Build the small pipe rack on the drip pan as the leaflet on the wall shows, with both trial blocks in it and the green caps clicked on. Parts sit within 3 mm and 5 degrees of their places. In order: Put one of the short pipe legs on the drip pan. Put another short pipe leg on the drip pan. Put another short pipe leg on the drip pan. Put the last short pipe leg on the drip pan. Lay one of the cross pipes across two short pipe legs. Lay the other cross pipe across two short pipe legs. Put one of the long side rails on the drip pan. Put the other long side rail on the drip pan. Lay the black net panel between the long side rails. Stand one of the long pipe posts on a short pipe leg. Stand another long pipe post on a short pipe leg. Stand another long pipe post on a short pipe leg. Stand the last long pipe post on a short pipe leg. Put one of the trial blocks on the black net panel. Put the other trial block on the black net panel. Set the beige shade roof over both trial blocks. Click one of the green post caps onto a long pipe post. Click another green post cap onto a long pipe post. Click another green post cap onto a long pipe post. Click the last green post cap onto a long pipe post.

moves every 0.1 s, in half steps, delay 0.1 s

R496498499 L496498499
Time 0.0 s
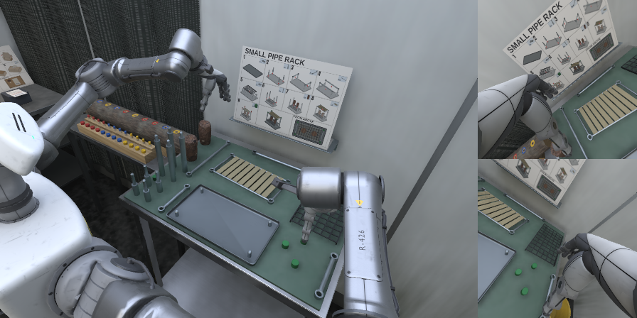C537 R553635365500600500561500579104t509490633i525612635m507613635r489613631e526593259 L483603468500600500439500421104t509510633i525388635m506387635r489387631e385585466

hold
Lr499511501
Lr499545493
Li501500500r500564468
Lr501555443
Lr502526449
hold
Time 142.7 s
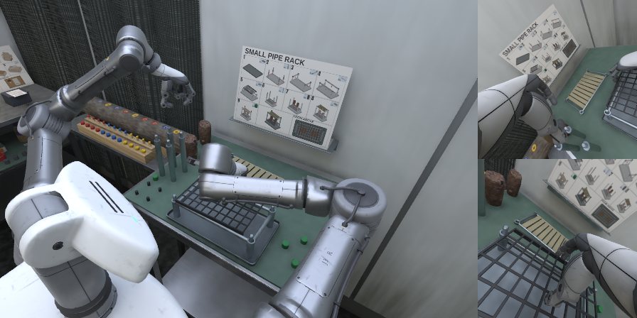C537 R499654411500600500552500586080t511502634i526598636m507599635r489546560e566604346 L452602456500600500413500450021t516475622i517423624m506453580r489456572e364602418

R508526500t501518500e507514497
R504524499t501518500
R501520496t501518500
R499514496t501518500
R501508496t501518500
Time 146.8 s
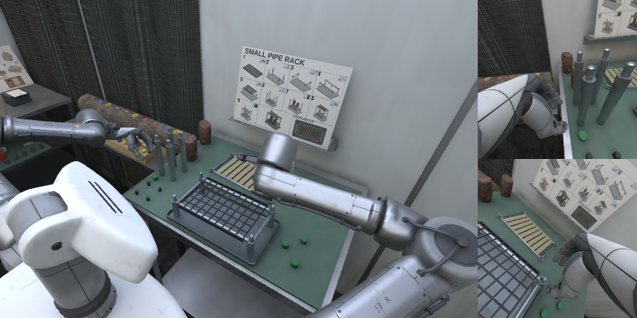C537 R533636396499600500536500593046t513519634i526580636m507581635r489543571e589596314 L413661467546588486472500404035t514475634i525424635m507424635r489456571e329590382

R587452458498488500500t500502500i500496500m500496500
R585452460498488500500t500502500m500497500
R585450462500486500500t500503500r500500499
R585450460500486500500t500500501r501500500
R585452460500486498500t500501500i500499500m500499500r501500500e507488426
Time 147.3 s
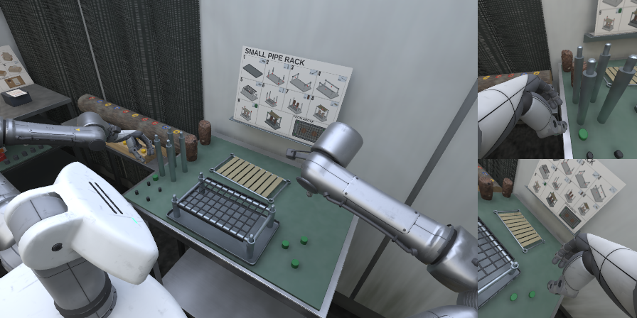C537 R554624387499600500525501597036t514524634i526576636m507576635r489543571e597593289 L413663466546588487472500404035t514475634i525424635m507423635r489456572e329592383

R585452460500486498500i500501500m501500500r500500501e501484433
R585452460500486500500m501500500r499500500
R587452460500488500500i500501500m500501500
R587452460500488498500
R580454463500488498500m499500500
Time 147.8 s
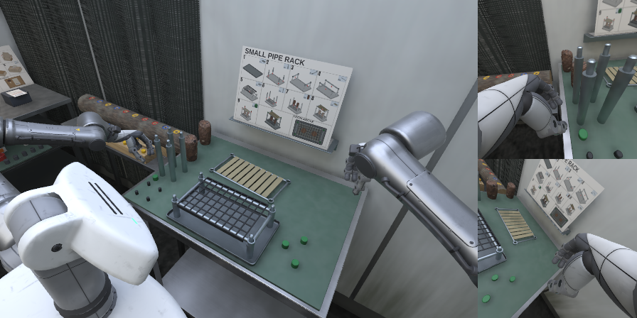C537 R579610376499600500512500599035t514525634i526577636m507576635r489543571e597590271 L413662466546588487472500404035t514475634i525424635m507423635r489456572e329592383

R569460467500492500500
R551470473498496500500
R533480483
R516488491
hold
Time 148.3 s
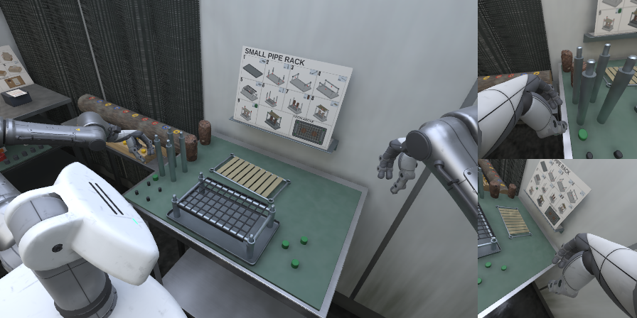C537 R594602369499600499506501600035t514525634i526577636m506576635r489543571e597589265 L413662466546588487472500404035t514475634i525424635m507423635r489456572e329592383

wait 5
R500500498
hold
hold
hold
L520512492
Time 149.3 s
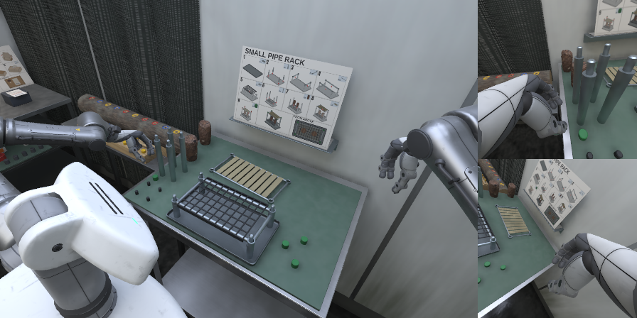C537 R594602369500600499506501600035t514525634i526577636m506576635r489543571e597589265 L413662466546588487472500404035t514475634i525424635m507423635r489456572e329592383

L540528485
L549534482500500498500
L551530483
L542520485
L529510488
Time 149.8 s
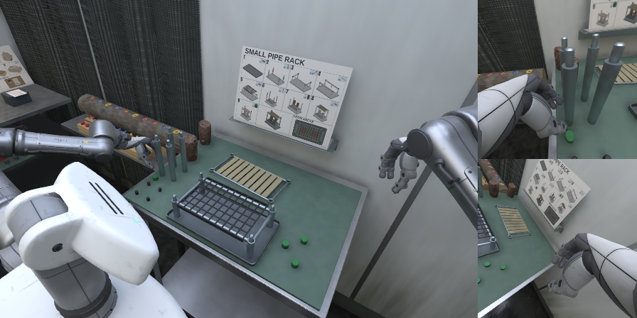C537 R594602369500600499506501600035t514525634i526577636m506576635r489543571e597589265 L423669464546588487472500404035t514475634i525424635m507423635r489456572e329602388

L514502493
hold
hold
Lt500497500i500502500m500502500
Lt501494500i500505500m500505500
hold
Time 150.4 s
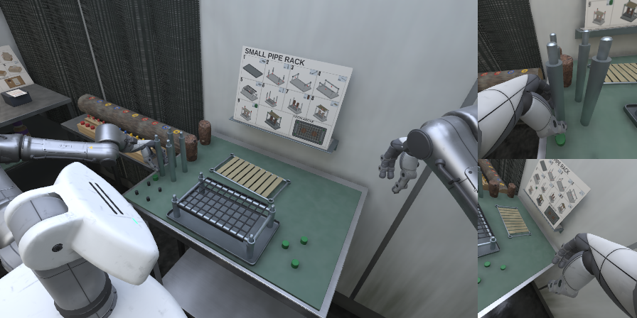C537 R594602369500600499506501600035t514525634i526577636m506576635r489543571e597589265 L427670462546588487472500404034t514474635i525424635m507424635r489456572e329607389

Lt501495500i500505500m500505500
Lt501495500i500505500m500505500
Lt501495500i500505500m500505500
Lt500500499i500505500m500505500
Lt500501500i500505500m500505500
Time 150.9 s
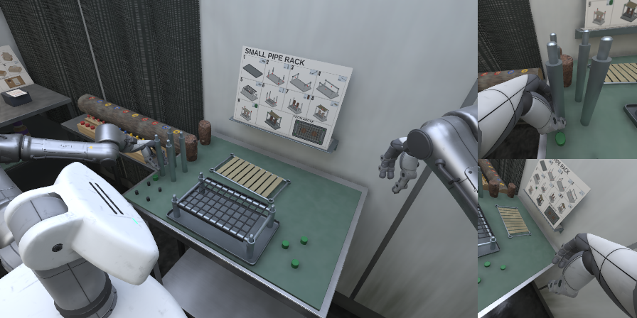C537 R594602369500600499506501600035t514525634i526577636m506576635r489543571e597589265 L427670462546588487472500404019t516467635i525432635m507432635r489456572e329607389

Lt500498500i500501500m500501500
Lt501491498i500501499m500501499r500500499
Lt502484496i499503498m500502498r500500497
Lt502483495i499506498m500506497
Lt501486496i499508498r500500497
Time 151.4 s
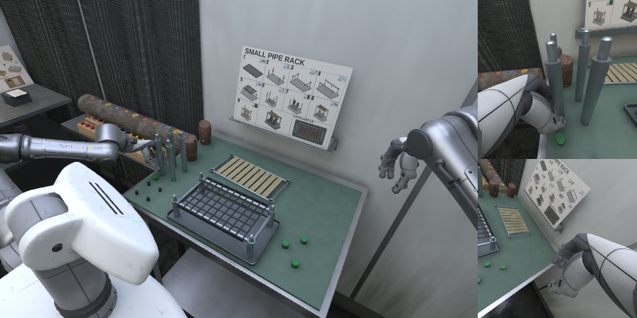C537 R594602369500600499506501600035t514525634i526577636m506576635r489543571e597589265 L427670462546588487472500404016t516466634i526433635m507433635r489456571e329607389

Lt501487496r500500497
Lt501487496m499507497r500500497
Lt501487496r500500497
Lt501487496r500500497
L500496498t501487496r500499497
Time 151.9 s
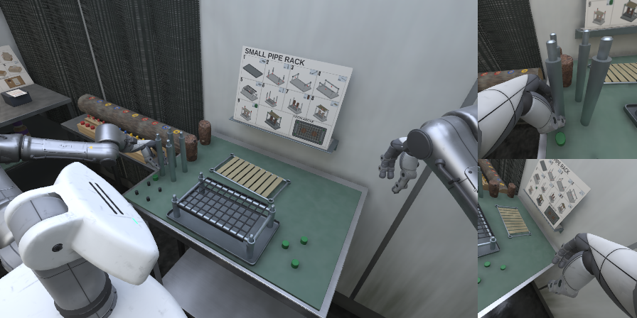C537 R594602369500600499506501600035t514525634i526577636m506576635r489543571e597589265 L427671462546588487472500404015t516465634i526434636m507434635r489456566e329607389

L501478496t501487496r500499497
L501456496t501487496i498508497m500505498r500499497
L499428496t501487496r500499498
L498410498t501487496
L501394496t501487496r500498499
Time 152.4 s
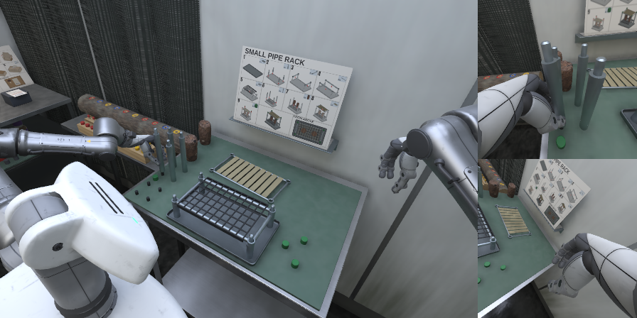C537 R594602370500600499506501600035t514525634i526577636m506576635r489543571e597589265 L427665462546588487472500404014t516465634i526434635m506435635r489455562e329601388

L503388497t501487496
L513388495t501487496
L524390493500502500500t501487496
L535394492500504500500t501487496e518530539
L543404489t500487496e527540553
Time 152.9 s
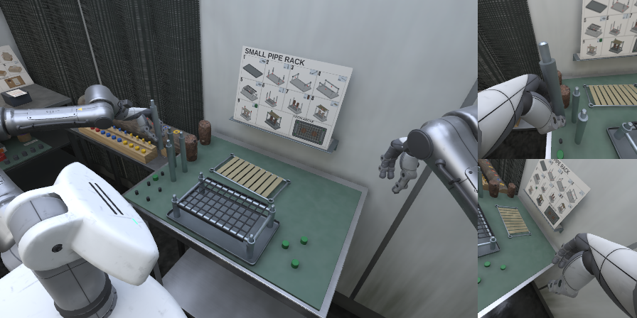C537 R594602369500600499506501600035t514525634i526577636m506576635r489543571e597589265 L430633462546588487472501404014t516465634i525434635m506435635r489453560e330594386

L559430483500504500500t500487496e538550566
L573460478500506500500t500487496e549554573
L588490473500506500500t500487496e559554575
L600508467500506500500t500487496e566552572
L605518462500508500500t500487496e571546567
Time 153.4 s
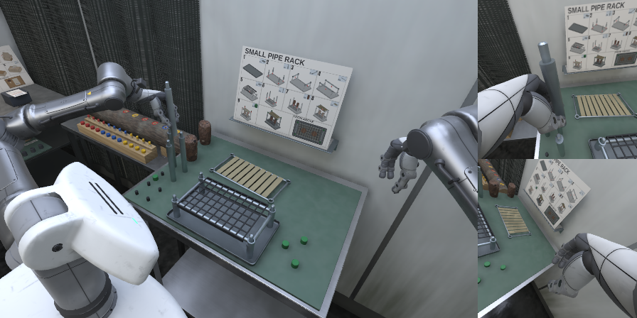C537 R594602369500600499506501600035t514525634i526577636m506576635r489543571e597589265 L448619457545588484468500405014t516465634i525434635m506435635r489453560e341606402

L604518458500508498500t500487496
R499498496 L600518455500508498500t500487496
L597520452500506498500t500487496
L596520448500506500500t500487496
L595518444500508500500t500487496
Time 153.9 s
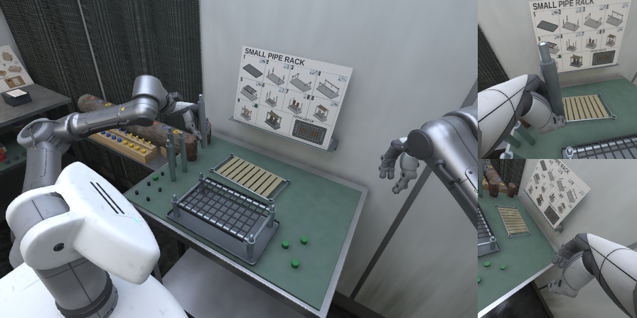C537 R594602369500600499506501600035t514525634i526577636m506576635r489543571e597589264 L476624446544588481461500408014t516465634i525434635m506435635r489453560e361616418

L593518441500508498500t500487496
L592518439500508498500t500487496
L588520436500508498500t500487496
L585520431500506498500t500487496
L582518428500506500500t499487496
